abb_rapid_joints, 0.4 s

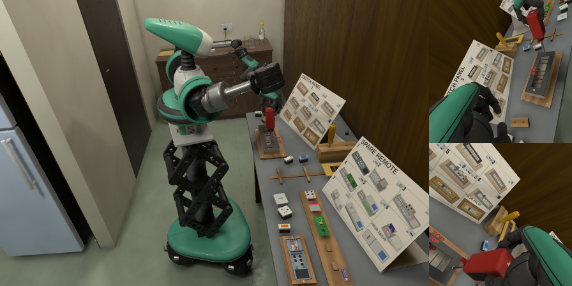R joints 120 34 -113 132 -109 94 -73, 374 -108 255, -6 -23 -97, 96 -27 0, 36, tips 19 18 124, 22 69 125, 6 68 125, -10 43 55, -22 42 51. L joints 108 85 -100 120 108 -60 -23, 410 254 288, -1 0 -100, -58 82 1, 7, tips 17 -31 106, 18 -63 108, 7 -43 74, -10 -40 66, -21 -39 60. Torso joints 324. Base. Camera -162 -1321 993, 16 81 -56, 96 -26 -10
T_ROB_R: MoveAbsJ [120.2,33.8,-113.4,132.0,-109.2,93.8,-73.1], vmax, fine, tool0;
T_ROB_R: g_MoveTo 35.6;
T_ROB_R: Set_thumb [18.5,17.9,124.4];
T_ROB_R: Set_index [21.9,68.9,125.4];
T_ROB_R: Set_middle [6.4,68.0,124.9];
T_ROB_R: Set_ring [-9.9,43.1,55.4];
T_ROB_R: Set_little [-22.0,41.7,50.6];
T_ROB_L: MoveAbsJ [108.5,85.1,-99.6,119.8,107.9,-60.2,-22.9], vmax, fine, tool0;
T_ROB_L: g_MoveTo 7.1;
T_ROB_L: Set_thumb [17.5,-31.0,106.4];
T_ROB_L: Set_index [18.1,-62.8,108.2];
T_ROB_L: Set_middle [6.6,-43.5,73.6];
T_ROB_L: Set_ring [-10.0,-40.2,66.0];
T_ROB_L: Set_little [-21.1,-38.9,59.8];
Set_torso [324.2];
Set_base [0.0,0.0,0.0];

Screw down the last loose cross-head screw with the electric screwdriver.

T_ROB_R: MoveAbsJ [120.5,33.8,-113.1,132.0,-108.8,94.0,-73.3], vmax, fine, tool0;
T_ROB_R: g_MoveTo 20.2;
T_ROB_R: Set_thumb [17.6,53.9,112.4];
T_ROB_R: Set_index [20.9,50.9,119.4];
T_ROB_R: Set_middle [5.7,52.5,118.5];
T_ROB_R: Set_ring [-10.2,42.5,55.7];
T_ROB_R: Set_little [-21.5,41.7,50.9];
T_ROB_L: MoveAbsJ [108.5,85.1,-99.6,119.9,107.9,-60.3,-22.9], vmax, fine, tool0;
T_ROB_L: g_MoveTo 7.2;
T_ROB_L: Set_index [18.1,-62.7,108.1];
T_ROB_L: Set_middle [6.6,-43.5,73.8];
T_ROB_L: Set_ring [-10.0,-40.3,65.5];
T_ROB_L: Set_little [-20.8,-38.8,59.8];
Set_base [0.0,-0.1,0.0];
